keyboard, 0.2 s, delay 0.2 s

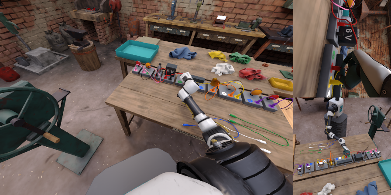R 349 528 627, 62 57 54, -54 -19 82, 0, tips 17 38 105, 19 56 108, 7 45 63, -10 42 56, -22 42 51. Base. Camera 1391, 2 77 63, 100 -3 0

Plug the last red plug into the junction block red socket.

> a6 r4 s3 z28 thumb 0 -6 0 index 0 7 0 middle 0 0 2 ring 0 0 2 little 0 -1 3
